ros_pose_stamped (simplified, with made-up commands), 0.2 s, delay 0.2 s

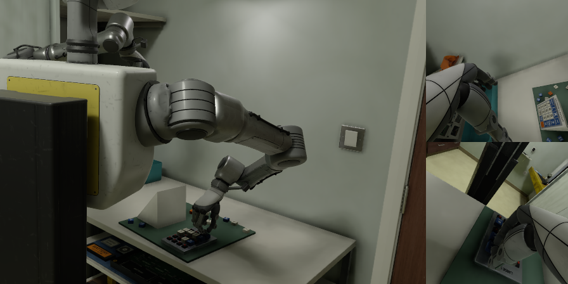R 530 -144 46, 0 0 -100, -87 49 0, 0, tips 18 40 122, 20 59 123, 7 47 80, -11 44 71. L 591 159 493, 0 0 -100, -100 0 0, 104, tips 9 10 133, 25 -112 135, 6 -113 135, -11 -113 131. Base. Camera -667 -537 621, 93 30 -20, 32 -94 7
right_pose: {position: {x: 0.5297, y: -0.1445, z: 0.0458}, orientation: {x: 0.507, y: -0.862, z: 0.000, w: 0.003}}
right_gripper: {position: 0.0000}
right_thumb: {thumb_x: 0.0179, thumb_y: 0.0398, thumb_z: 0.1221}
right_index: {index_x: 0.0196, index_y: 0.0595, index_z: 0.1233}
right_middle: {middle_x: 0.0071, middle_y: 0.0468, middle_z: 0.0800}
right_ring: {ring_x: -0.0107, ring_y: 0.0435, ring_z: 0.0714}
left_pose: {position: {x: 0.5908, y: 0.1591, z: 0.4931}, orientation: {x: 0.707, y: -0.707, z: -0.001, w: 0.000}}
left_gripper: {position: 0.1037}
left_thumb: {thumb_x: 0.0088, thumb_y: 0.0099, thumb_z: 0.1331}
left_index: {index_x: 0.0249, index_y: -0.1125, index_z: 0.1348}
left_middle: {middle_x: 0.0065, middle_y: -0.1126, middle_z: 0.1353}
left_ring: {ring_x: -0.0114, ring_y: -0.1133, ring_z: 0.1313}
base: {forward: 0.0000, left: 0.0000, turn_left: 0.000}

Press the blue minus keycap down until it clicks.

right_pose: {position: {x: 0.5293, y: -0.1442, z: 0.0317}, orientation: {x: 0.507, y: -0.862, z: 0.000, w: 0.003}}
right_thumb: {thumb_x: 0.0186, thumb_y: 0.0451, thumb_z: 0.1221}
right_index: {index_x: 0.0195, index_y: 0.0555, index_z: 0.1233}
right_middle: {middle_x: 0.0070, middle_y: 0.0470, middle_z: 0.0799}
right_ring: {ring_x: -0.0107, ring_y: 0.0435, ring_z: 0.0715}
left_pose: {position: {x: 0.5902, y: 0.1594, z: 0.4934}, orientation: {x: 0.707, y: -0.707, z: -0.001, w: 0.001}}
